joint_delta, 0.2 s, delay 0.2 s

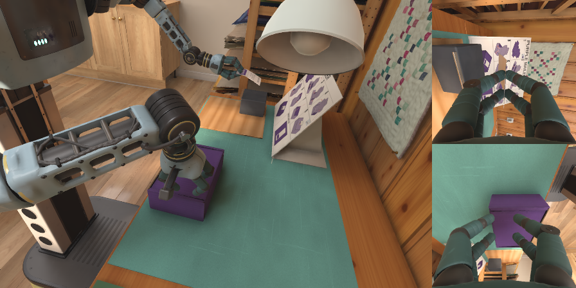R joints 45 39 -51 99 71 -86 -134, 479 -121 850, 1 34 -94, -100 2 0, 29, tips 19 -23 131, 19 23 131, -19 23 131, -19 -23 131. L joints 65 93 -113 91 -94 -39 3, 492 550 884, 98 0 -17, 17 0 98, 0, tips 19 8 130, 19 -3 130, -19 -5 130, -19 7 130. Torso joints 677. Base. Camera 601 -494 1246, -14 79 -59, 97 22 7

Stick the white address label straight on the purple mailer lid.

R500500500500500500500501t500500500i500500500m500500500r500500500 L501504500527528502462500t500490495i500517491m500515491r500483491 B500500500
